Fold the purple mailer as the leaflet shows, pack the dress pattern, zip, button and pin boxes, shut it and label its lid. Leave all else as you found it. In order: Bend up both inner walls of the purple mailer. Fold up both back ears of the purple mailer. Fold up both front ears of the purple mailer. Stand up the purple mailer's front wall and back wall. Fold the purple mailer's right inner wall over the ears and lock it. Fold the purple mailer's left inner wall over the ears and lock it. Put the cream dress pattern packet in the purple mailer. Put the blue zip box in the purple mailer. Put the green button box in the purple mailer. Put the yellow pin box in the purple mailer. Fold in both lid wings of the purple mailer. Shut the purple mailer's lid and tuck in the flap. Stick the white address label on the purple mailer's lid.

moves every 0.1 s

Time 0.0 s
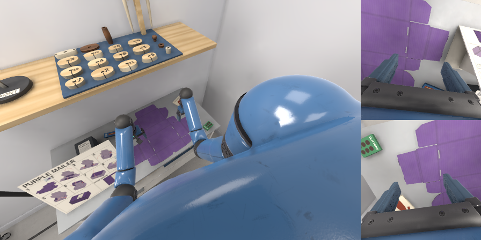C557 R511683378500600500418500443094e532647304 L435681328500600500418500443094e446644253 E466557

hold
R485506500499498501500 L494493489505502503500
R462515501498495502500 L483484471512506507500
R447521500498493503500 L476478459517508510500
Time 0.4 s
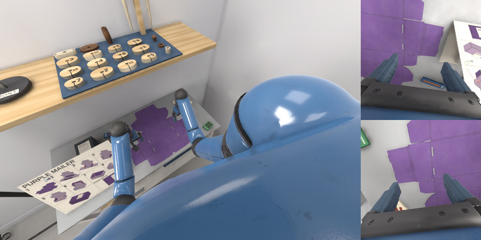C557 R499688378498600498421497439094e530646305 L430676320493599512415501448094e447647243 E466557

R442522500498493504500 L474475456519508511500
R448520500498493504500 L477477460517507509500
R461515500499495503500 L483482470513506507500
R476510501499497502500 L490489483508504505500
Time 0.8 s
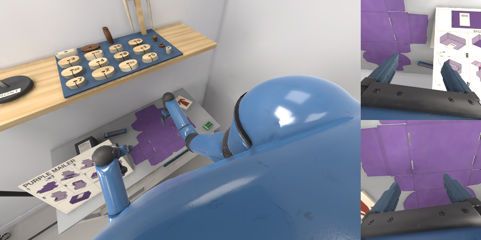C557 R480695379494600495427492433094e522643312 L422667306484592536410501457094e451652220 E466557

R491504502 L497496494
R499501501
hold
hold
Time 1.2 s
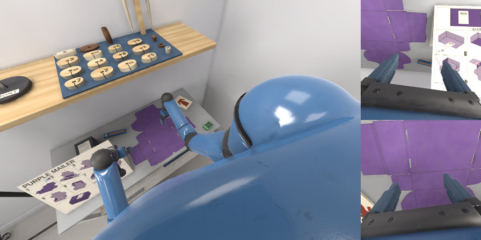C557 R478696378494600494427491432094e521643312 L421666304483591537409500458094e452652216 E466557

B499497495
B495489481
B491479465
L505498502500500501500 B489474456
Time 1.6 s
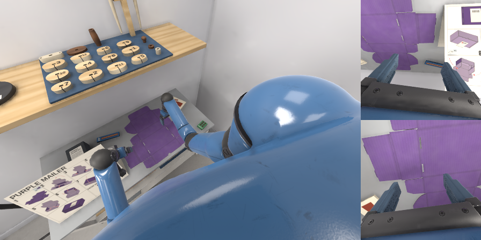C557 R480696379495600495427492432094e521643313 L422667305484591537409501458094e453652216 E466557

B490476460
B493485475
hold
hold
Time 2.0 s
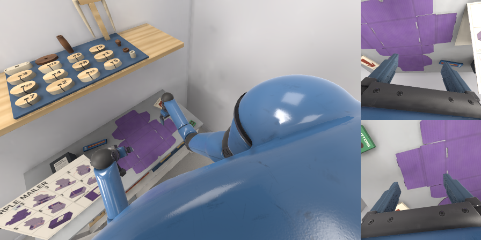C557 R477696378492600494427490432094e517643311 L419666304482591537409499458094e448652215 E466557

hold
hold
hold
hold
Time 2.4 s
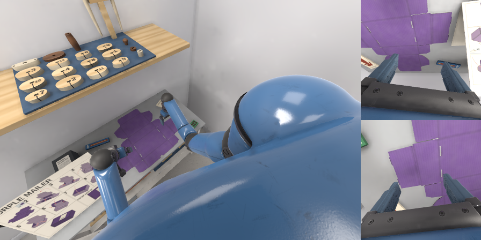C557 R479696378494600494427492432094e523643312 L421667305483591537409500458094e453652217 E466557

L507498502
hold
hold
hold
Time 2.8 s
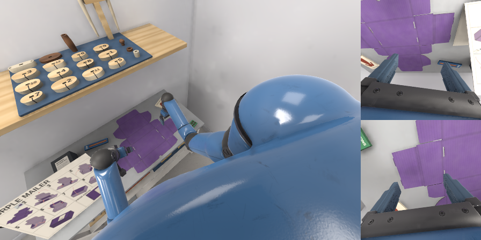C557 R478696378494600494427491432094e521643312 L421666304483591537409500458094e452652216 E466557

R498501499 L498502499 B500500500
R501508500e500508500 L501507501e500508500
R503516501e500517500 L503515501e500517501
R502522501e500521500 L503521501e500521500
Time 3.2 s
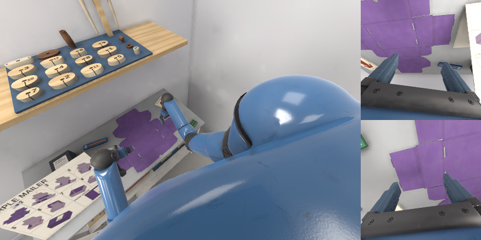C557 R478697378494600494427491432094e520641312 L421667304483591537409500458094e451651216 E466557

R500525501e500520500 L500525500e501520498
R499523500e500520500 L498524499e501520498
R499520499e500520500 L498521499e500520500
R499517499e500520500 L500517500e500520501
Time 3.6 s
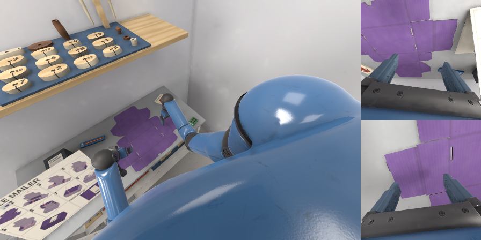C557 R479698378494600494427492432094e522641312 L421668304483591537409500458094e453651215 E466557

R501511499e500518500 L501510500e499518504
L501503500
hold
hold
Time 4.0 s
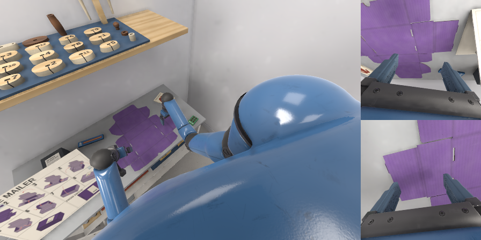C557 R478696378494600494427491432094e521643312 L421666304483591537409500458094e452652216 E466557

hold
R499500500
L495509501497498498500
R498501501 L482531505490492492500
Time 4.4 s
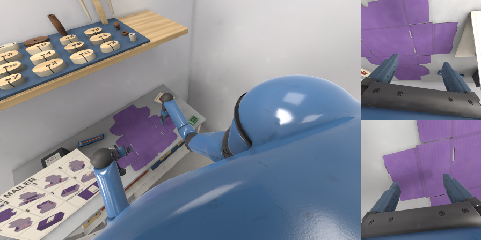C557 R478696378494600494427492432094e521643312 L419670305485593533411501455094e451652217 E466557

R497501501 L472548508486486487500
L468553509485484485500
L470549508486486485500
L478537506489489488500
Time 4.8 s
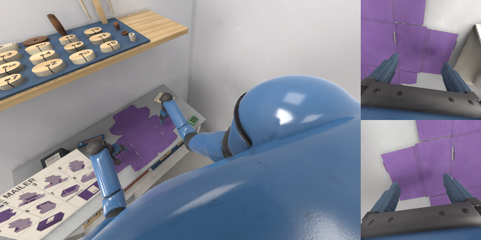C557 R478697378494600494427492432094e521642312 L406692308502599510424508436094e444650232 E466557

L486523503493493493500
L494510501497497497500
hold
hold
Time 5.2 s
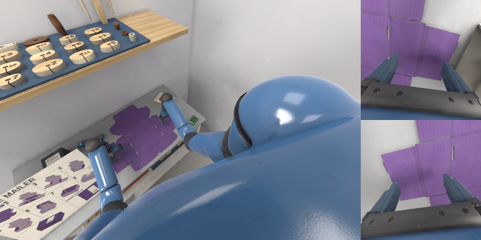C557 R478696378494600494427492432094e520642312 L403697309506600506427508432094e439648237 E466557

hold
R500510501 L500509500
R501519501 L501519500
R501519500 L501520500
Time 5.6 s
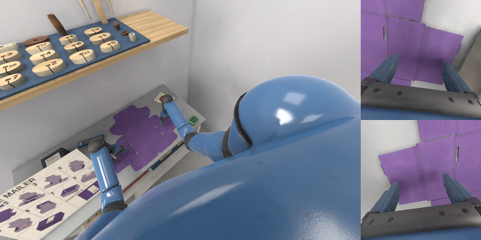C557 R478702379494600494427491432094e521642312 L404702309506600506427508432094e440649237 E466557

R501516499500500499500 L501516500
R501513499 L501512500
R501509500 L501509500
R502505501 L501505501
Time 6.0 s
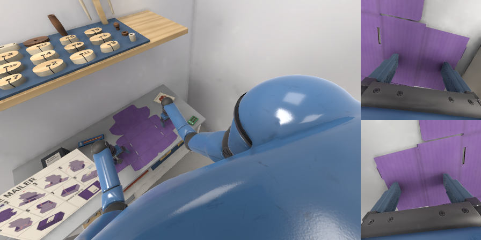C557 R478706379495600495427493432093e520642313 L404706310505600506427508432094e440649237 E466557

R504505502 L503505502
R510505504 L509505505
R516505507 L516504508
R521505509 L521505511
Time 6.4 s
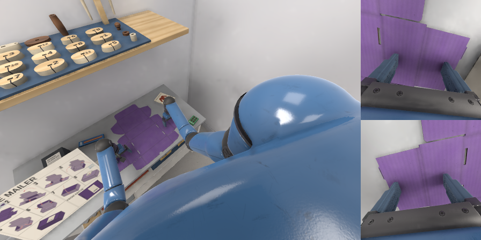C557 R483706382495600496427493432093e522642314 L408706312504600505427506432094e441649238 E466557

R523505510 L523505512
R521505509 L522504512502501498500
R518505507498501501500 L519504510
R513505505 L513504507
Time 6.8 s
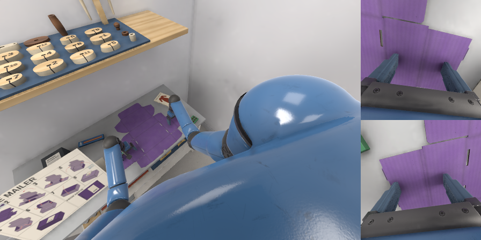C557 R490706385495600495427493432093e524642315 L415706316504600505426506433094e442648239 E466557

R507504502 L508503505
R504498501 L504497503
R503490501 L502489501
R506483505 L496483496
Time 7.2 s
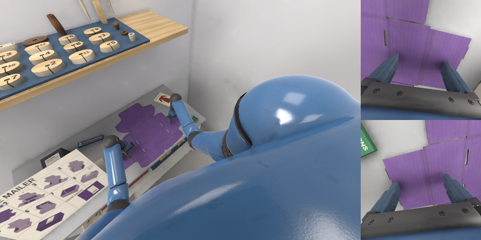C557 R492703385494600494427492432094e525642314 L416703315505600505426507433094e443649238 E466557

R511481509 L489482490
R514487512 L485488486
R515495513 L485495485
R509499509 L491500491
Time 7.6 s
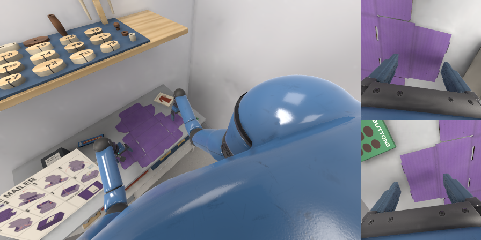C557 R498699391494600494427491433094e527641318 L410699310506600506427509433094e442649236 E466557

R503500503
hold
hold
L500499500
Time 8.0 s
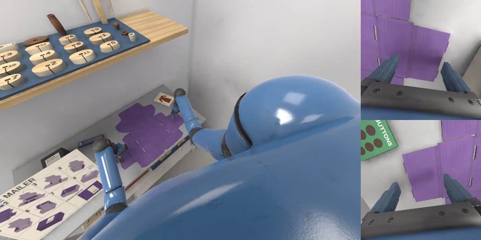C557 R498699391494600494427492433094e527641318 L410699310506600506426508433094e442649235 E466557

hold
hold
L500499500
hold
hold
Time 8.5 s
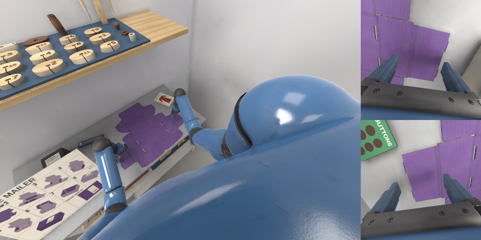C557 R498699391494600494427492433094e527641318 L410699310506600506426508433094e442649235 E466557

hold
R496510499 L497511498
R492520498 L495521497500499500500
R492520498501499500500 L495520497
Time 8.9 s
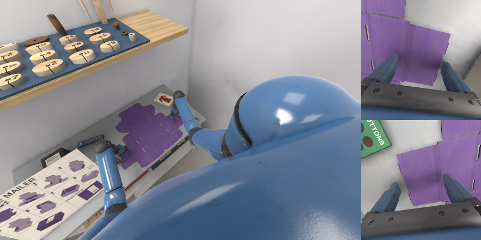C557 R496704390494600494427492432094e526640319 L409704309506600506427508432094e442649235 E466557

R495515499 L496515498
R498508499 L498508499
L500504499500500500500
hold
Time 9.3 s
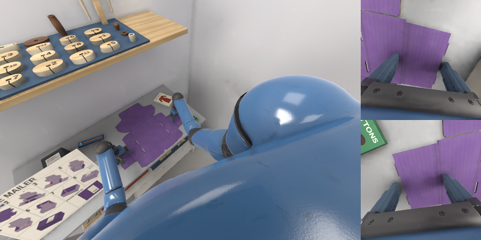C557 R494707391495600496427493432094e525640319 L407707309505600506427508432093e441649236 E466557

hold
R497502497 L502503501
R494501495 L504502503
R493501494 L506501504
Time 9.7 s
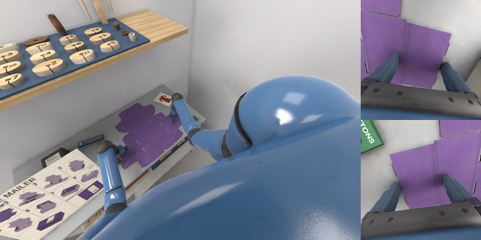C557 R494707389495600496427494432094e525641318 L408707310505600505427507432094e442649236 E466557

R494501495 L507501505
R496500496 L506501505
R496499496 L506500505
R495498496 L506498505
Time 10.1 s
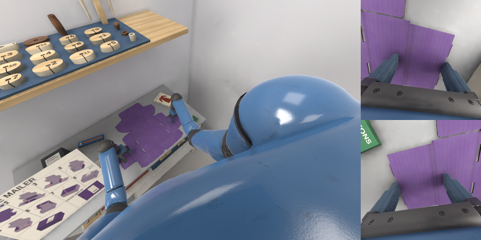C557 R493706389496600496427494432094e525641317 L409707310504600504427506432094e442649236 E466557

R495496495 L506495505
R494494494 L506492505
R494492493 L506490506
R493489492497499503500 L507487507503500497500
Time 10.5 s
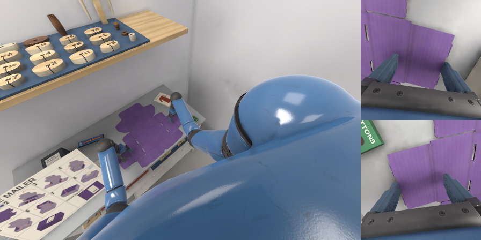C557 R493703389496600497427495432094e525641316 L410704310504600504427506432094e442649236 E466557

R492487492496499504500 L508484508504500496500
R491486491495500505500 L509483509504500495500
R490486490494500506500 L510484509505501494500
R489487489494499506500 L511486510506501494500
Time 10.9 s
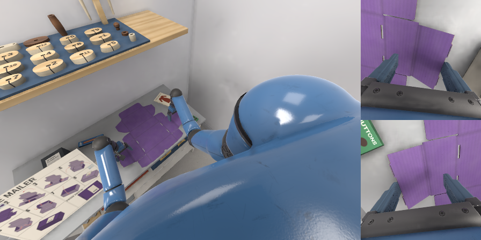C557 R491695387492599493427489432094e525641317 L411696312508599508428511432094e441649237 E466557

R490490490494499505500 L510488510505500494500
R498501497497500503500 L503499503503500497500
R507513506499500500500 L494511494500500500500
R511520510500500499500 L489518490499500501500
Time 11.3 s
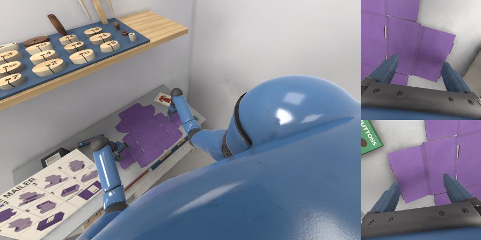C557 R492697387491599492428488432094e525641317 L411697311509599508428512432094e441649236 E466557

R511519511502500499500 L489520490498500502500
R508511506 L494512493
R503503501500500499500 L498503497
hold
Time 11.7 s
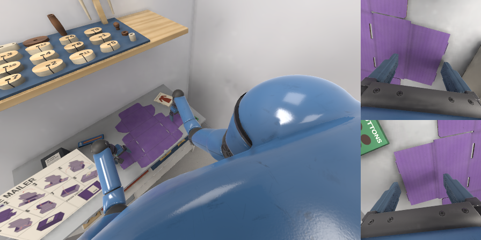C557 R494701390493599493427490432094e526640319 L408701309507599507428510432094e442649235 E466557

hold
R498510498501500500500 L501509501499501501500
R496517495502500499500 L501516503
R494513492 L504512505
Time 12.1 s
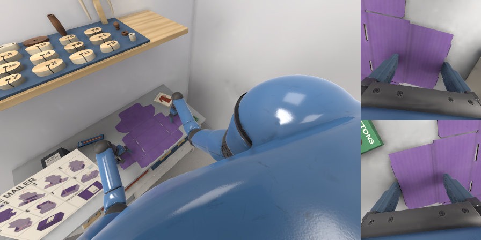C557 R493706388494600494427492432094e525641317 L409706309507600506427509432094e442649235 E466557

R493503493 L507503506
R493494493499500501500 L508494507
R491488491497500503500 L509486508503501498500
R489485489496500504500 L512482511505501496500
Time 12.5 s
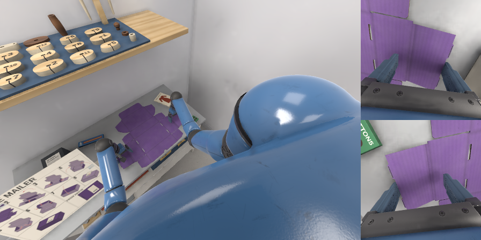C557 R492701388494600495427492433094e525642317 L410702311506600505427508432094e442649237 E466557

R486483486495499505500 L515480514505500494500
R483483483493499507500 L518479517506500493500
R483482484493500507500 L518480517507501493500
R484480486494500507500 L518480517507500493500
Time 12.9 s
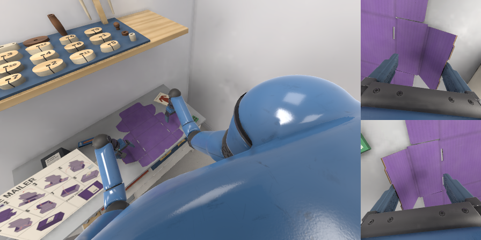C557 R486692381487598488428482433094e525642315 L416692317513598513428518433094e442649238 E466557

R483482484494500506500 L519482516506500493500
R482487482495500505500 L519487516505500494500
R485493485496500504500 L516492514
R499498499499500501500 L500498500500500500500
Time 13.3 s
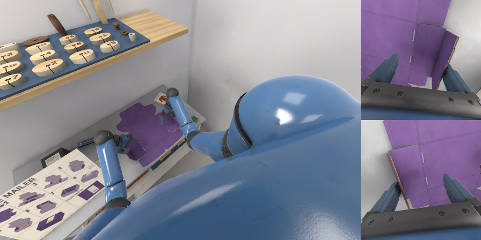C557 R479688375481597482429474434094e524642314 L423688323519597517429525434094e442648241 E466557

R515502514503500497500 L485502486498501503500
R523505522505500495500 L477505479496500505500
R525506523505500494500 L475506477494500506500
R525504522505500495500 L475504477495500505500
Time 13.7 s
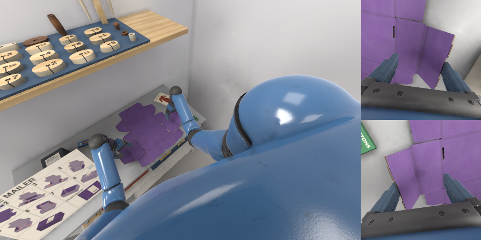C557 R489690384488599489428484433094e525641316 L413690313512599511427516433094e441649238 E466557

R522501523505500497460 L475502480497500505460
R514499529509501501460 L470500489502499508460
R502498535512501504460 L465498501505498511460
R484498535508501503500 L467499519504499508500
